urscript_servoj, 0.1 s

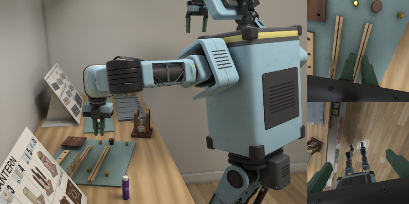R joints 135 23 -80 81 118 -115 67, 417 -113 491, 0 0 -100, 0 -100 0, 110. L joints 68 101 -71 115 89 -74 -26, 293 532 116, 1 0 -100, -67 -74 -1, 14. Torso joints 499. Base. Camera -634 963 578, 76 -57 -31, -60 -80 1
servoj([2.3495, 0.4000, -1.4045, 1.4127, 2.0682, -2.0021, 1.1702]) # right
rq_move(0) # right
servoj([1.1924, 1.7552, -1.2466, 2.0139, 1.5528, -1.2852, -0.4586]) # left
rq_move(222) # left
set_torso([0.499])
set_base([0.000, 0.000, 0.0000])

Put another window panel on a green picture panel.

servoj([2.3473, 0.3993, -1.4058, 1.4113, 2.0670, -2.0016, 1.1684]) # right
servoj([1.1721, 1.7992, -1.2901, 1.8876, 1.5964, -1.2209, -0.6320]) # left
set_base([0.000, 0.000, 0.0002])
